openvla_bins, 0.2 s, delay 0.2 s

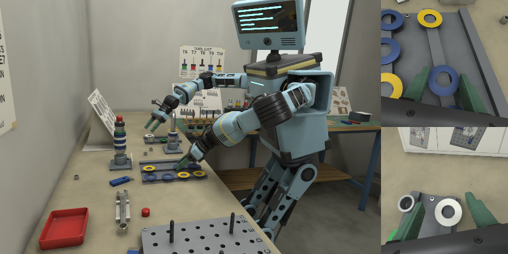R -240 8 1472, -60 76 -23, -59 -23 77, 67. L -48 163 1084, -74 63 26, 12 -25 96, 48. Base. Camera 463, 4 -97 -26

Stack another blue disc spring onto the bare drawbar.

128 128 128 128 128 128 156 128 103 123 128 128 128 82 128 128 128
